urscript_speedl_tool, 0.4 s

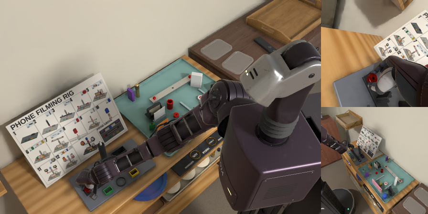R -294 1149 570, 0 100 -1, -92 0 40, 10, tips 10 24 104, 14 56 105, 5 38 53, -8 35 47, -18 35 43. Base. Camera 1184, -1 76 65, 100 1 0

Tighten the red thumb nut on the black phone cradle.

speedl(in_tool([-0.001, 0.001, 0.000, -0.01, -0.02, 0.30]), a=5)
rq_move(255)
set_thumb([0.000, 0.000, 0.000])
set_index([0.000, 0.000, 0.000])
set_middle([0.000, 0.000, 0.000])
set_ring([0.000, 0.000, 0.000])
set_little([0.000, 0.000, 0.000])
set_base([0.000, 0.000, 0.000])
